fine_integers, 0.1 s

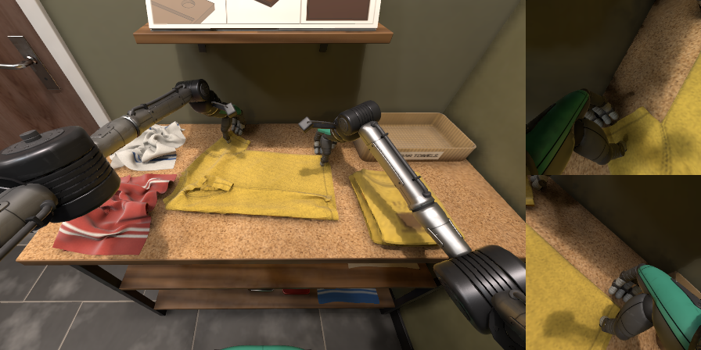R 639 -174 816, -1 0 -100, 100 4 -1, 38, tips 15 20 125, 21 73 125, 4 74 125, -13 74 122, -28 76 109. L 739 95 817, 2 -1 -100, -81 58 -2, 37, tips 14 -21 125, 21 -73 125, 4 -73 125, -13 -74 121, -27 -76 109. Base. Head 0 38. Camera 157 0 1256, 68 0 -74, 0 -100 0
63907,-17417,81556,-21661,-22640,135,3818,1511,2033,12458,2075,7331,12524,408,7370,12517,-1259,7400,12187,-2790,7565,10941,73870,9495,81657,-14319,27763,-250,3724,1428,-2088,12461,2077,-7309,12533,407,-7316,12530,-1280,-7395,12149,-2747,-7576,10879,0,0,0,-3,6614

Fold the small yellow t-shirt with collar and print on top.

63930,-17426,81343,-21659,-22635,147,3452,1510,2433,12457,2073,7085,12523,409,7123,12515,-1259,7050,12187,-2788,7307,10941,73886,9490,81439,-14321,27773,-247,3485,1541,-2339,12445,2075,-7056,12534,407,-7016,12530,-1278,-7149,12147,-2747,-7226,10879,19,8,2,-10,6613
